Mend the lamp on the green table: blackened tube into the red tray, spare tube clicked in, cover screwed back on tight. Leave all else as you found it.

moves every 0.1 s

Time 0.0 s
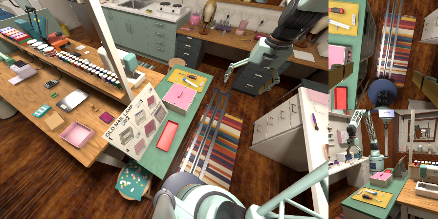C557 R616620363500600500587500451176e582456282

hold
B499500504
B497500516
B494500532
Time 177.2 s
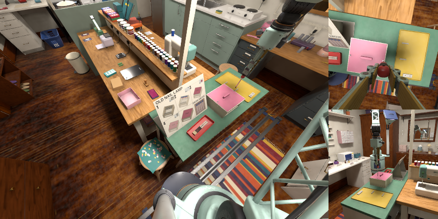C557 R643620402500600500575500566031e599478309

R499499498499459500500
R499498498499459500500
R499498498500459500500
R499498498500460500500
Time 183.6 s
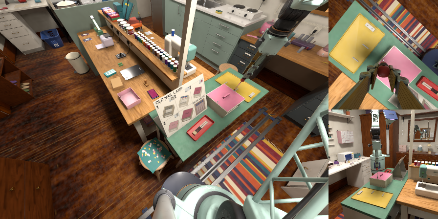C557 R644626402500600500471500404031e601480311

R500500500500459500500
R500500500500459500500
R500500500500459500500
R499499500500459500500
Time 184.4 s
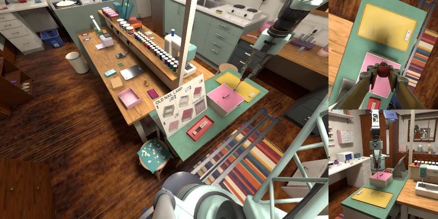C557 R644626402500600500579500439031e600480311

R500499500500459500500
R499500500500459500500
R499500500500459500500
R500500499500459500500
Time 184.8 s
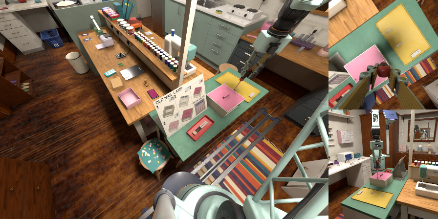C557 R643626402500600500600500495031e600479311

R500499499500459500500
R500500499500459500500
R500500500500459500500
R500500500500458500500
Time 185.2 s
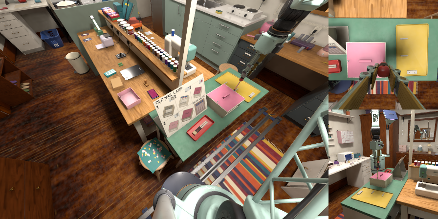C557 R643626402500600500585500553031e600479311

R500499499500459500500
R500499499500459500500
R500500499500459500500
R500500500500459500500
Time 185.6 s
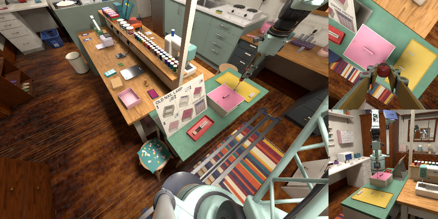C557 R643626401500600500540500592031e600479310

R500500500500460500500
R500502500500472500500
R500506500500489500500
R500506500500512500500
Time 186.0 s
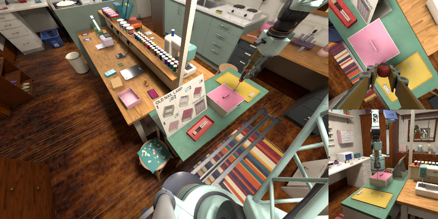C557 R643627401500600500510500599031e601480311

R500503500500531500500
R500503500500541500500
R500503500500543500500
R500503500500543500500
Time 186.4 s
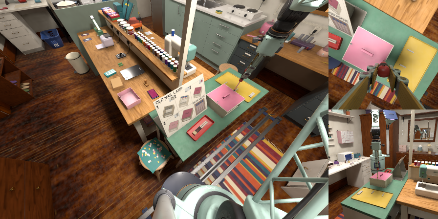C557 R643627402500600500563500578031e601480311

R500503500500543500500
R500503500500543500500
R500503500500544500500
R500503500499544500500
